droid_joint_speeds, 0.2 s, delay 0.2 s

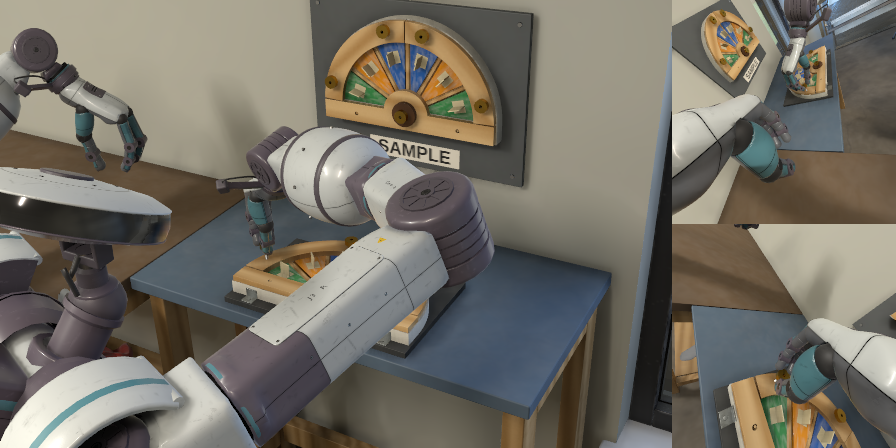R joints 144 3 -99 95 88 -47 31, 631 352 928, 1 2 -100, 40 92 2, 16, tips 21 39 153, 34 75 154, 9 77 154. L joints 150 106 -82 105 113 -90 -32, 470 636 1049, 1 1 -100, -79 61 0, 32, tips 22 -32 154, 34 -84 155, 9 -84 155. Torso joints 266. Camera -110 -924 1755, 51 72 -48, 80 -60 -5

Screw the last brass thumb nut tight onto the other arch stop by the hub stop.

[0.00, 0.01, -0.03, 0.01, -0.02, 0.06, 0.02, 0.99, 0.000, 0.000, 0.000, 0.000, 0.000, 0.000, 0.000, 0.000, 0.000, -0.01, -0.01, -0.01, 0.00, 0.00, 0.01, 0.00, 0.73, 0.000, 0.000, 0.000, 0.000, 0.000, 0.000, 0.000, 0.000, 0.000, 0.003]
